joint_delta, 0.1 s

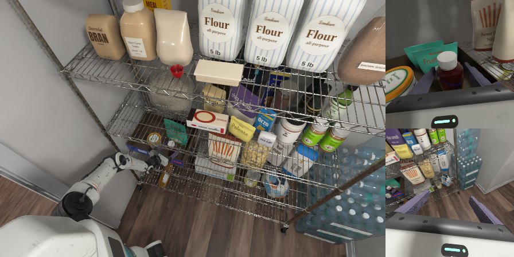R joints 4 61 23 137 -102 81 30, 437 -283 1011, 66 36 -66, 26 -93 -24, 128. L joints 37 47 -115 42 -47 -47 -3, 502 622 581, 84 41 -36, 44 -90 0, 92. Torso joints 309. Camera 330 -94 1782, 24 53 -81, 88 -47 -5

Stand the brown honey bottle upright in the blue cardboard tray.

R499500501500500500500500 L502513502527504489487500
